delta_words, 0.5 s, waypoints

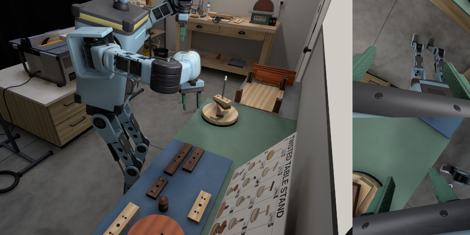R 88 552 888, 8 96 -25, -96 1 -30, 57. L 49 336 1300, 1 100 0, -13 0 -99, 110. Base. Camera 687, 2 57 82, 100 -3 0

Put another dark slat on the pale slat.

R left 70 down 28 near 179 cw 24 L right 0 B500500500
